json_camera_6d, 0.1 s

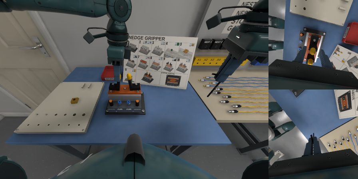R 266 -39 275, 1 73 68, 35 -64 68, 4. L -67 -62 372, -11 73 67, 0 -68 74, 46. Base. Head 0 43. Camera 1245, 0 -73 -68
{"right": {"position": [0.266, -0.039, 0.275], "rotation": [-0.937, -0.231, 0.261, 0.348, -0.641, 0.684], "gripper": 0.004}, "left": {"position": [-0.067, -0.062, 0.372], "rotation": [-0.994, -0.086, -0.072, 0.005, -0.677, 0.736], "gripper": 0.046}, "base": [0.000, 0.000, 0.000], "head": [0.001, 0.751]}

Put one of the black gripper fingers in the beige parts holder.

{"right": {"position": [0.266, -0.039, 0.275], "rotation": [-0.937, -0.230, 0.261, 0.348, -0.641, 0.684], "gripper": 0.000}, "left": {"position": [-0.069, -0.040, 0.391], "rotation": [-0.993, -0.094, -0.074, 0.009, -0.678, 0.735], "gripper": 0.046}, "base": [0.000, 0.000, 0.000], "head": [0.002, 0.750]}
